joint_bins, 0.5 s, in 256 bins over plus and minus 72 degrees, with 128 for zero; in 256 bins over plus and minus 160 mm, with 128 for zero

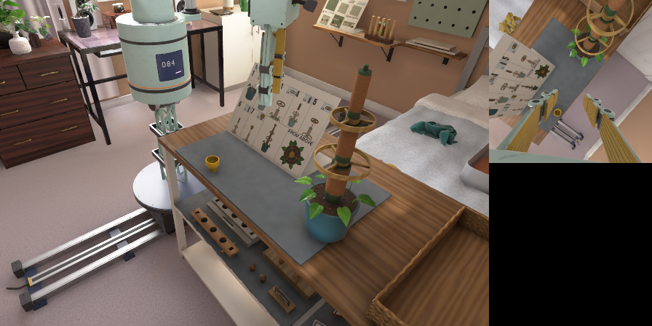R joints 5 41 97 0 42 145, 836 -71 371, 0 0 -100, 50 -86 0, 69. Torso joints 317. Camera 1377 -596 698, -62 51 -60, 62 78 2

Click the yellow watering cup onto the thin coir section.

132 131 149 128 103 124 105 128
